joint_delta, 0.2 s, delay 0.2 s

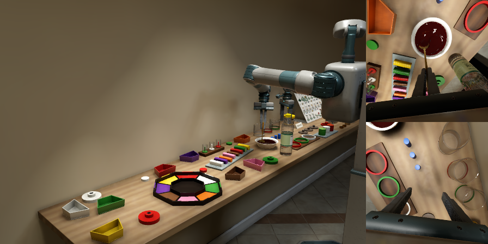R joints 49 53 -49 96 -113 98 -27, 598 -415 122, 0 0 -100, 86 -51 0, 94. L joints 95 -2 -116 78 107 -84 -162, 558 -31 157, -18 28 -94, -84 -54 0, 6. Torso joints 860. Base. Camera -574 1843 764, 69 -68 -26, -71 -71 -1

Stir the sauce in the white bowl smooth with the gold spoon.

R500501501498501500498500 L510483508589507516599494 T499 B500500500
